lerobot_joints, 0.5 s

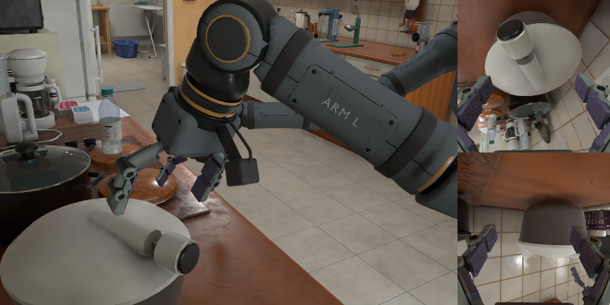R joints 47 -17 40 47 -64 -77, 667 140 956, 23 84 -49, -96 27 0, 97. L joints 28 63 92 68 -93 -32, 552 483 1119, 43 -7 -90, 54 82 19, 106. Torso joints 762. Camera 350 905 1371, 25 -89 -37, -96 -27 2
{"right_j1.pos": 46.8, "right_j2.pos": -16.8, "right_j3.pos": 39.8, "right_j4.pos": 47.1, "right_j5.pos": -64.3, "right_j6.pos": -77.5, "right_grip.pos": 91, "left_j1.pos": 28.1, "left_j2.pos": 63.4, "left_j3.pos": 92.4, "left_j4.pos": 67.5, "left_j5.pos": -93.0, "left_j6.pos": -32.3, "left_grip.pos": 100, "t1.pos": 762.2}

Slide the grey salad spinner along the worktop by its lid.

{"right_j1.pos": 46.8, "right_j2.pos": -16.8, "right_j3.pos": 39.8, "right_j4.pos": 47.2, "right_j5.pos": -64.4, "right_j6.pos": -77.5, "right_grip.pos": 91, "left_j1.pos": 32.4, "left_j2.pos": 57.7, "left_j3.pos": 86.0, "left_j4.pos": 68.5, "left_j5.pos": -93.0, "left_j6.pos": -16.0, "left_grip.pos": 100, "t1.pos": 762.2}
